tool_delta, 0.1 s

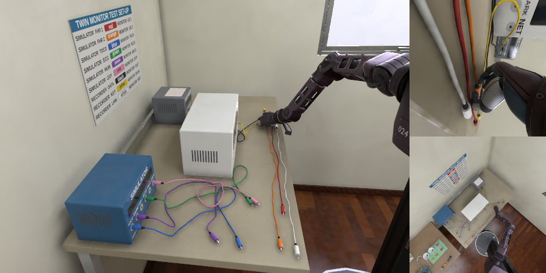R 283 664 1259, 10 66 75, -99 0 14, 11, tips 14 23 90, 15 56 91, 5 37 62, -8 34 55, -18 32 50. Base. Camera 666, -2 49 87, 100 4 0

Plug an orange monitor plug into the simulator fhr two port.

R501500501500500500494t500504501i500496501m500500500r500500499l500500500 B500500500
